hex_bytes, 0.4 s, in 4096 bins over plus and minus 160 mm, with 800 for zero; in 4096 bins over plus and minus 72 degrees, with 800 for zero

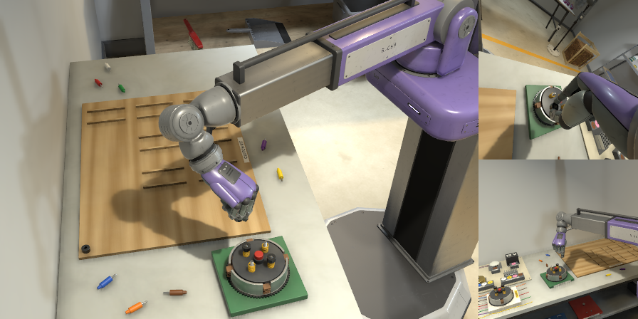R 0 853 789, -2 100 -1, 91 1 -42, 0, tips 15 34 122, 16 61 122, 7 32 70, -8 29 64, -17 31 57. Base. Camera 1847, 0 67 74, 100 0 0

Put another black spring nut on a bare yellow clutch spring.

7A7A3B92C802810688FF0800800800800800800800800800800800800800800800800800800
